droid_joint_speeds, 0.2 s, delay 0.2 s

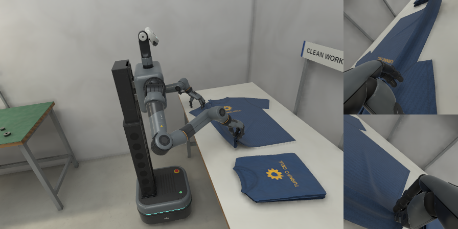R joints -7 60 -14 129 26 -61 44, 504 -301 896, 8 1 -100, 100 2 8, 0, tips 15 38 123, 24 50 125, 6 51 124, -13 48 121. L joints -25 35 -19 144 20 -67 4, 376 187 850, 2 -1 -100, -87 48 -2, 72, tips 16 -3 123, 28 -91 124, 6 -91 125, -17 -92 121. Torso joints 661. Base. Camera 89 -1242 1655, 5 86 -51, 99 -12 -11

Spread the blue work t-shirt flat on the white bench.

[-0.03, 0.01, 0.03, 0.01, 0.02, 0.01, -0.01, 1.00, 0.000, 0.000, 0.000, 0.000, 0.000, 0.000, 0.000, 0.000, 0.000, 0.000, 0.000, 0.000, 0.11, -0.50, 0.12, 0.01, -0.12, -0.36, -0.26, 0.25, 0.000, 0.000, 0.000, 0.000, 0.000, 0.000, 0.000, 0.000, 0.000, 0.000, 0.000, 0.000, 0.001, 0.000, 0.000, 0.00]
